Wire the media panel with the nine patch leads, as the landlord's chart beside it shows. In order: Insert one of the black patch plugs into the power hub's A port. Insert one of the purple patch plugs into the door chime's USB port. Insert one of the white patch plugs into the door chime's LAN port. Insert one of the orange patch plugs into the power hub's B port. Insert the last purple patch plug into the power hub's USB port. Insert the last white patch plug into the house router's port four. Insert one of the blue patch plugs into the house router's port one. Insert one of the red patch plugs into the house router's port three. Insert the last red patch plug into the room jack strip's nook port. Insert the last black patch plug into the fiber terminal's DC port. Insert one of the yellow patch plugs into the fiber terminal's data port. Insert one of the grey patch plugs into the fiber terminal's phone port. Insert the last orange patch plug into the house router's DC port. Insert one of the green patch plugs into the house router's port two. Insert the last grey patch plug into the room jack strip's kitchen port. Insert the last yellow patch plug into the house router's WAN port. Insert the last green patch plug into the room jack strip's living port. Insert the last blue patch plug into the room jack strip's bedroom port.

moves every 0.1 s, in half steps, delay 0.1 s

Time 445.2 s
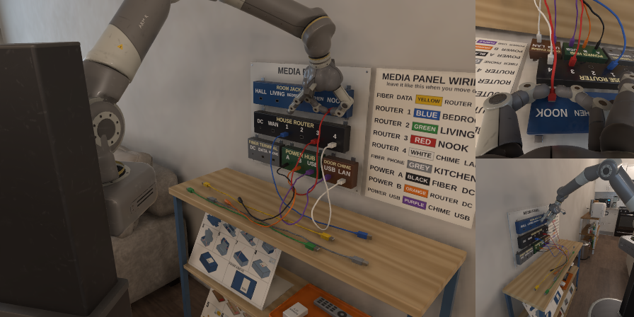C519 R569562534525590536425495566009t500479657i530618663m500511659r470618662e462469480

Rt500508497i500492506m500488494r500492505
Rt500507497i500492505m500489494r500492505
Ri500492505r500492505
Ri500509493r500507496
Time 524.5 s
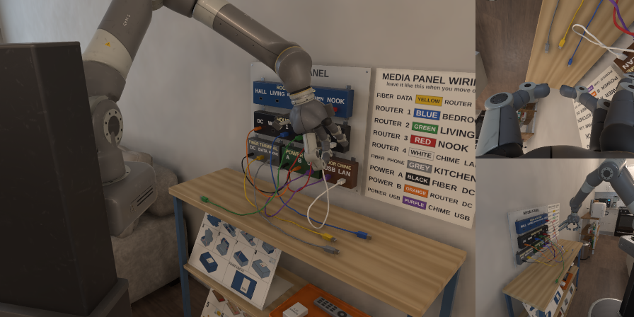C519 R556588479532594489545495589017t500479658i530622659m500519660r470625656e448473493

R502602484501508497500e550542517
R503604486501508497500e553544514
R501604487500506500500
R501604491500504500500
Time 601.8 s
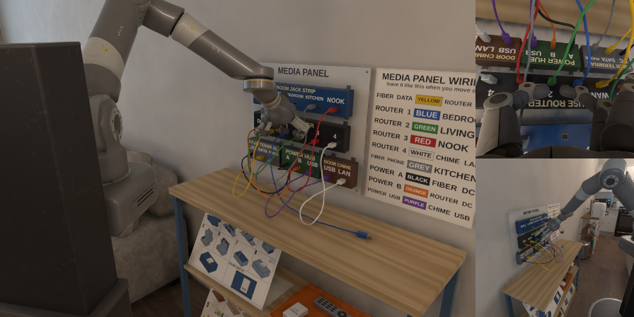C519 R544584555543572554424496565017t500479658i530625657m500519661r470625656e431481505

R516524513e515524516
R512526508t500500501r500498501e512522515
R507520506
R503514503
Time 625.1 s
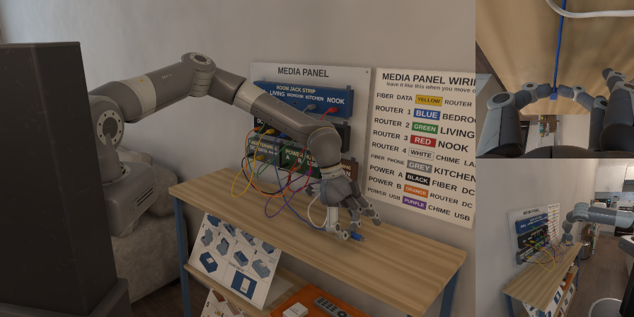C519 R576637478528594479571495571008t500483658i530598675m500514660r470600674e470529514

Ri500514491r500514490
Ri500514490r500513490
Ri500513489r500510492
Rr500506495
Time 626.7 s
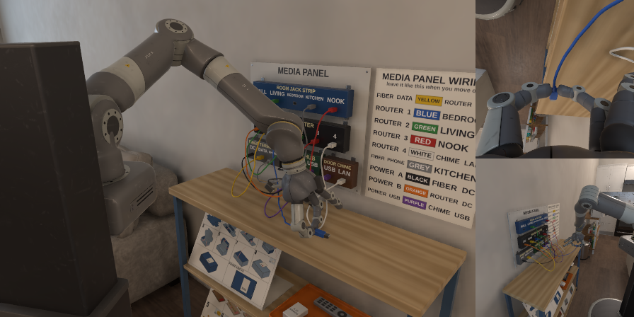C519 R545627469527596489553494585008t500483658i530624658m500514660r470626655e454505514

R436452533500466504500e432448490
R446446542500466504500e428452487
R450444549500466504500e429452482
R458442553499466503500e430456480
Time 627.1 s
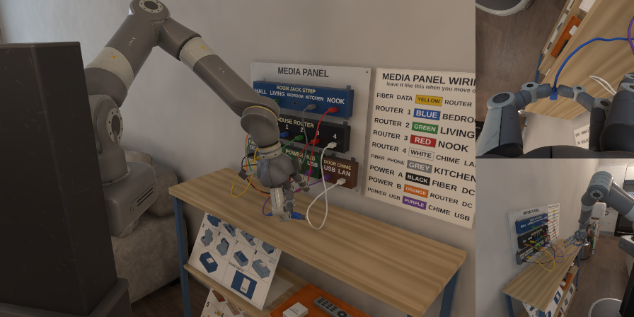C519 R530616475527596497529495596008t500483658i530624658m500514660r470626655e439492511

R465440559501466502500e432460479
R473440562500468500500
R482440565497470499500
R488440569497470499500
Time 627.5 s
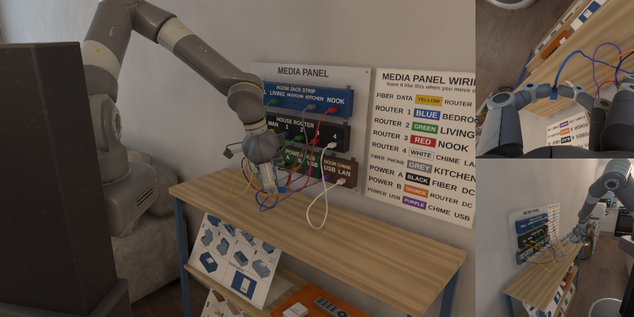C519 R522603488526596504503495600008t500483658i530624658m500514660r470626655e424483506

R492440569499472498500
R492440569501474497500
R492440569499474496500
R492440569499472496500
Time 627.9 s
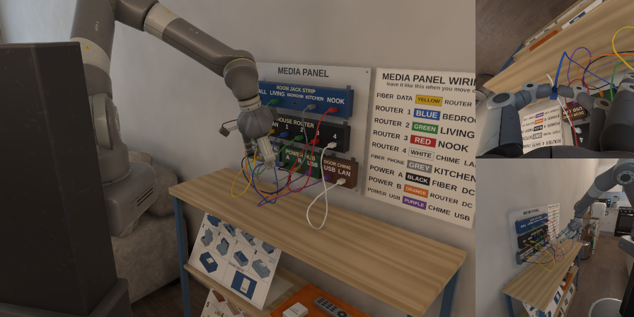C519 R519590503526596509481496598008t500483658i530624658m500514660r470626655e414478501

R495442571501472497500
R502446572501472497500
R507450574500470496500
R512456577503470497500
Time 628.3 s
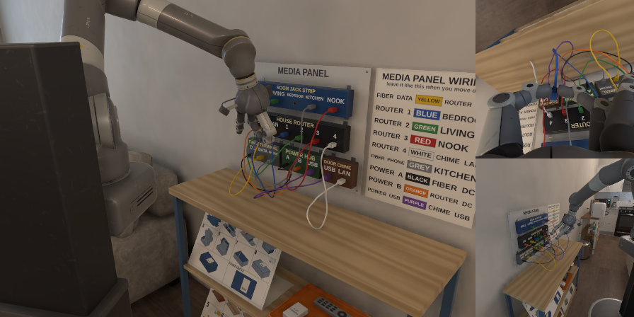C519 R518577519527595514461497592008t500483658i530624658m500514660r470626655e409475498

R520460578503470497500
R528464577503468497500
R532470578503470497500
R538476577505474496500
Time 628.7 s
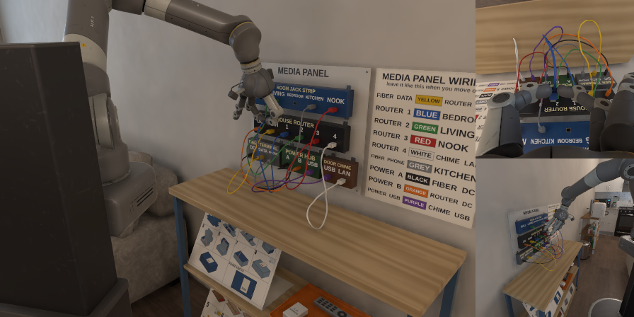C519 R522568536525594521440498580008t500483658i530624658m500514660r470626655e413474497

R544482575506478498500
R549492565504486499500
R547500550
R530502529
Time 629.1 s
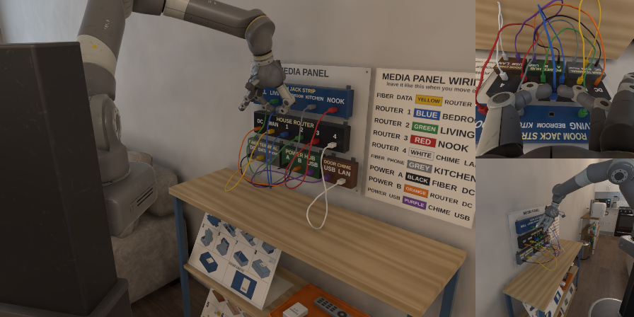C519 R531564553523594527428498569008t500483658i530624658m500514660r470626655e425477502

R513502512
R503500503
R501500502
hold
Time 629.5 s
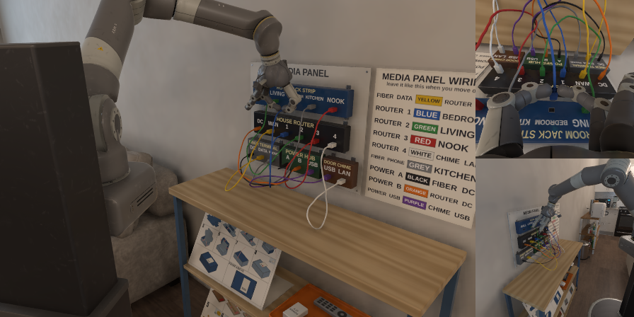C519 R536564557523593528428497569008t500483658i530624658m500514660r470626655e429480504

hold
hold
R506490504
R512482508
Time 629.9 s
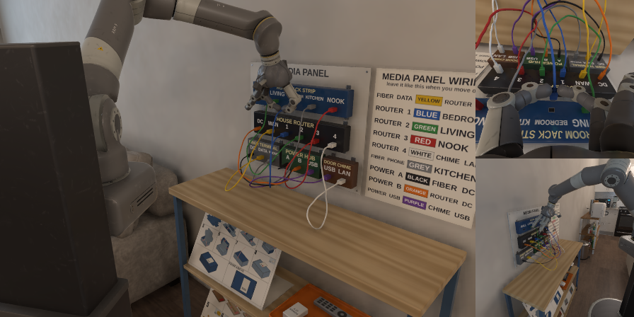C519 R536564557523593528428497569008t500483658i530624658m500514660r470626655e429480504

R514480508499500503500
R513482510
R513492510
R510502509
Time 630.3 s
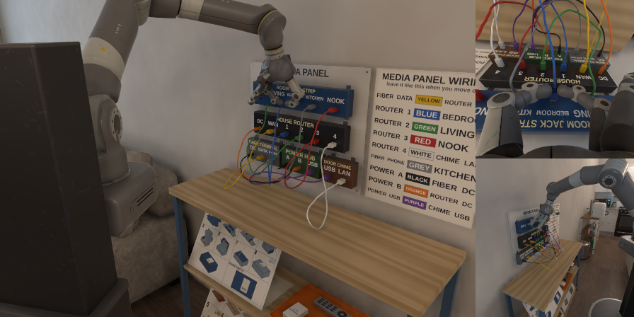C519 R539560559522594527428497569008t500483658i530624658m500514660r470626655e432480504

R508504510
R507504508
R507502508
R508498510
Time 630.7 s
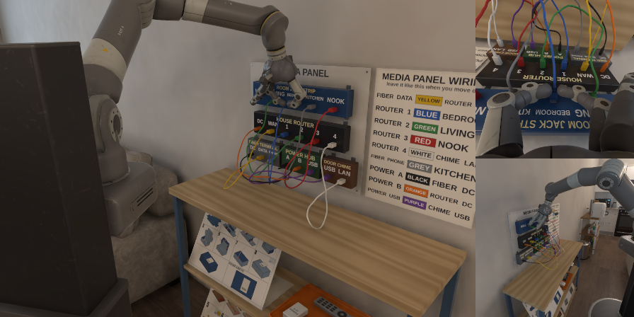C519 R541561561522594527428497569008t500483658i530624658m500514660r470626655e435482505

R507498508
hold
hold
hold
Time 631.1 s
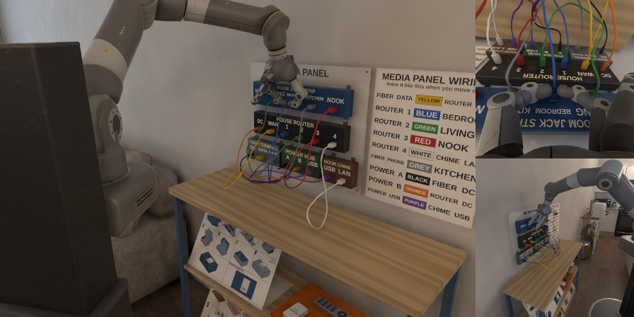C519 R541561562522594527428497569008t500483658i530624658m500514660r470626655e436483505

hold
R505500507
R510500509
R513500512
R512500515
R513500516i500504496
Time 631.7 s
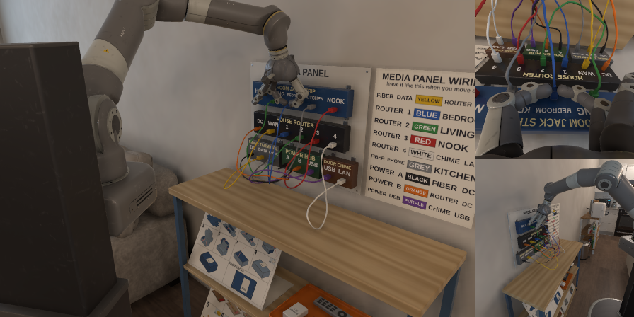C519 R542561562522594527428497569009t500483658i530624658m500514660r470626655e437484506

R514502514
R511500511
hold
hold
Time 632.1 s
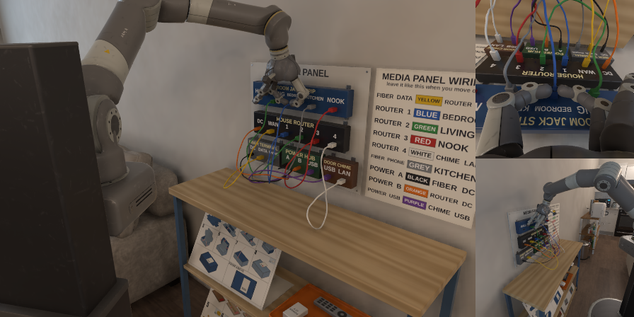C519 R543561563522594527428497569009t500483658i530625657m500515660r470626655e438484506

R507502506t500504498i500502499m500493497
R501502502t500500501i500501500m500499500
R500502500t500498500m500501500
Rt500497500i500499501m500503500
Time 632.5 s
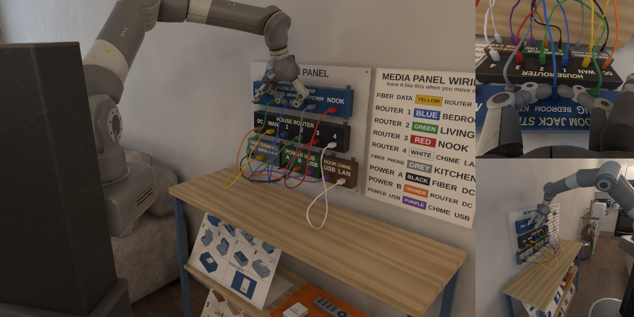C519 R543561563522594528428497569009t500482658i530626656m500515660r470626655e437484506

Rt500496500m500504500
Rt500496500m500504500
hold
Rt500499500m500502500
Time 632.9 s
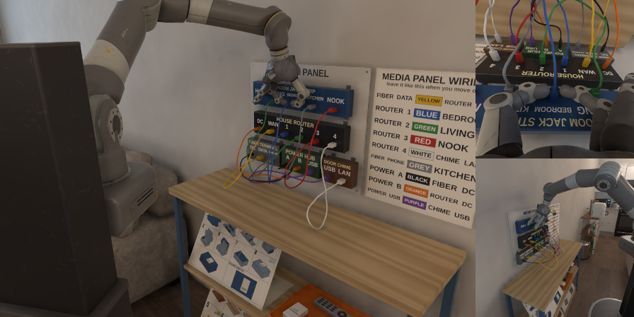C519 R543561564522594527428497569018t500478658i530625657m500519660r470626655e438484506

R499492498t500499500m500502500r500499501
R487464488
R473434474
R456434457500498500500
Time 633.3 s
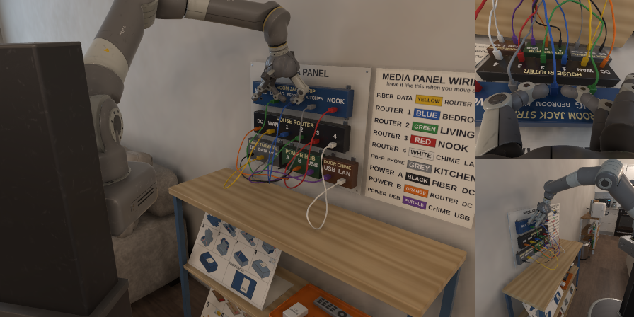C519 R541556562522594527428497569021t500478658i530625657m500521661r470625656e436482505

R446450444
R443466436499498503500
R442472432499498503500e443458453
R441476431499498503500
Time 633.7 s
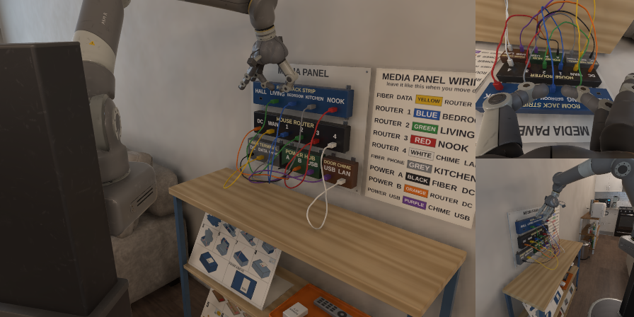C519 R530545549522593528427496568021t500477658i530625657m500521661r470625656e425471495

R439478431499498503500
R441476431499498503500
R444478434499498503500
R458484452
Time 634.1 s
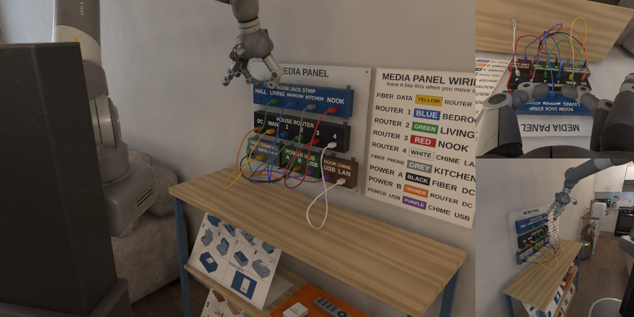C519 R517540534521593530425495567021t500477658i530625657m500521661r470625656e412462482

R475492473
R489498487
R495498493
hold
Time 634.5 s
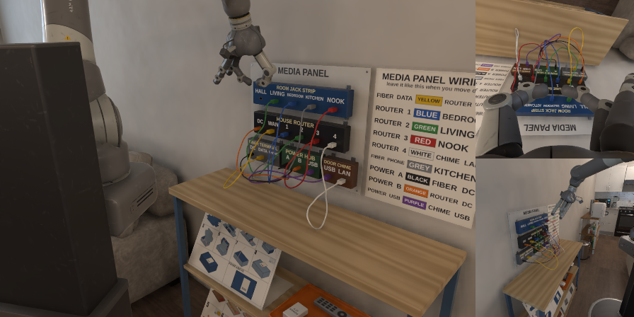C519 R512538528520594529425495566021t500477658i530625657m500521661r470625656e406459475

hold
hold
hold
hold
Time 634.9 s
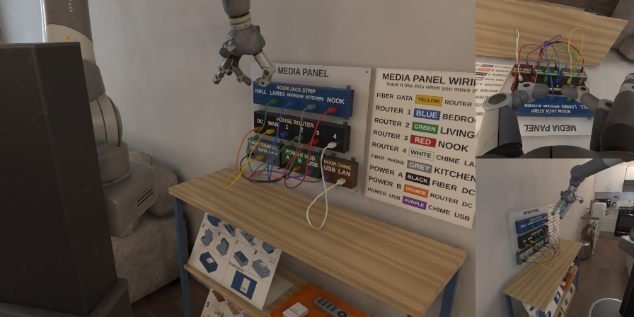C519 R512538528520594529425495566021t500477658i530625657m500521661r470625656e406459475

hold
hold
hold
hold
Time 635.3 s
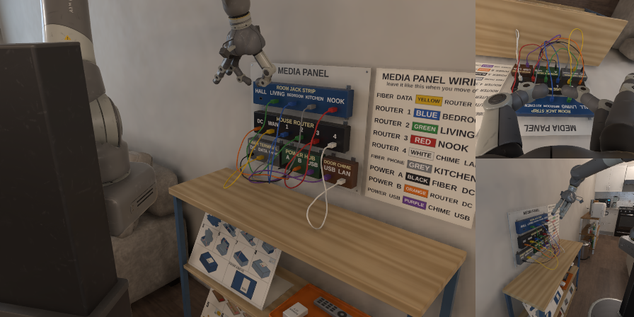C519 R512538528520594529425495566021t500477658i530625657m500521661r470625656e406459475

hold
hold
hold
hold
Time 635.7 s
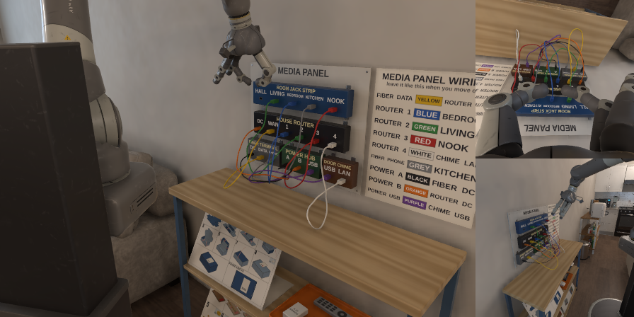C519 R512538528520594529425495566021t500477658i530625657m500521661r470625656e406459475

done
